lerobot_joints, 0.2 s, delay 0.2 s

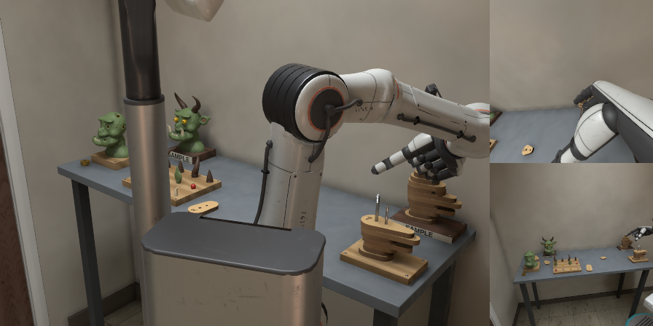R joints 41 -1 111 44 69 -42, 587 -142 1065, 29 75 -59, 89 -44 -12, 99, tips 21 -16 175, 21 148 176, 9 62 105, -14 57 94, -30 55 84. Torso joints 384. Base. Camera -666 -186 1513, 89 30 -35, 32 -95 -1
{"j1.pos": 41.3, "j2.pos": -0.6, "j3.pos": 111.2, "j4.pos": 44.3, "j5.pos": 68.5, "j6.pos": -42.0, "grip.pos": 73, "thumb_x.pos": 20.8, "thumb_y.pos": -15.7, "thumb_z.pos": 175.2, "index_x.pos": 21.1, "index_y.pos": 148.1, "index_z.pos": 175.9, "middle_x.pos": 8.9, "middle_y.pos": 61.6, "middle_z.pos": 105.3, "ring_x.pos": -14.3, "ring_y.pos": 56.7, "ring_z.pos": 93.9, "little_x.pos": -30.0, "little_y.pos": 55.5, "little_z.pos": 84.3, "t1.pos": 384.1, "forward.pos": 0.0, "left.pos": 0.0, "turn_left.pos": 0.0}

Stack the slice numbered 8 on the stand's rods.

{"j1.pos": 32.4, "j2.pos": -13.9, "j3.pos": 121.8, "j4.pos": 43.9, "j5.pos": 39.8, "j6.pos": -7.2, "grip.pos": 72, "thumb_x.pos": 20.8, "thumb_y.pos": -15.8, "thumb_z.pos": 175.3, "index_x.pos": 21.2, "index_y.pos": 147.3, "index_z.pos": 176.3, "middle_x.pos": 8.9, "middle_y.pos": 61.4, "middle_z.pos": 105.0, "ring_x.pos": -14.4, "ring_y.pos": 57.7, "ring_z.pos": 93.0, "little_x.pos": -29.5, "little_y.pos": 55.4, "little_z.pos": 84.4, "t1.pos": 384.1, "forward.pos": -0.1, "left.pos": 0.1, "turn_left.pos": 0.0}
